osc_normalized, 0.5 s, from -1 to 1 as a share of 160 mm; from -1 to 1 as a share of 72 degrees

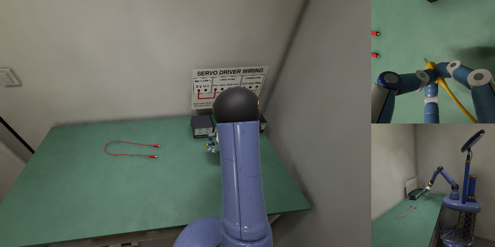R 546 -50 104, 39 46 -80, -53 -60 -60, 1, tips 0 -3 141, 12 4 145, -11 3 145. Base. Camera 22 141 751, 73 -9 -68, -12 -99 0

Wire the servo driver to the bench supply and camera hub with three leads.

[0.070, -0.798, -0.021, 0.002, 0.003, -0.270, 0.76, 0.000, -0.018, 0.014, 0.006, 0.013, 0.012, -0.006, 0.014, 0.013, 0.000, 0.000, 0.000]
